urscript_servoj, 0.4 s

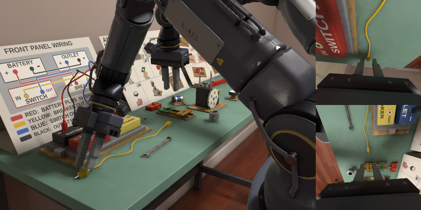R joints 12 45 38 81 -54 80 -54, 541 -184 131, 1 -14 -99, 100 4 0, 24. L joints -16 55 -4 84 -50 68 -43, 526 195 32, -2 50 -87, -100 -4 0, 24. Torso joints 525. Base. Camera 16 619 374, 56 -77 -30, -81 -58 0
servoj([0.2180, 0.7885, 0.6705, 1.4099, -0.9479, 1.3949, -0.9470]) # right
rq_move(200) # right
servoj([-0.2751, 0.9565, -0.0676, 1.4667, -0.8652, 1.1811, -0.7577]) # left
rq_move(200) # left
set_torso([0.525])
set_base([0.000, 0.000, 0.0000])

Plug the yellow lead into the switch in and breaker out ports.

servoj([-0.2612, 0.9801, -0.0770, 1.4702, -0.8785, 1.1473, -0.7459]) # left
set_base([0.000, 0.000, 0.0001])
